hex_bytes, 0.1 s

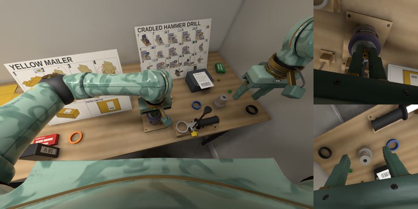R 322 335 235, -1 100 0, -100 -1 -1, 61. L -8 436 217, -2 100 10, -98 1 -22, 12. Base. Camera 554, 0 86 51, 100 0 0

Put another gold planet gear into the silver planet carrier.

80080080080080080071D8047FF820800800800FF9800800800
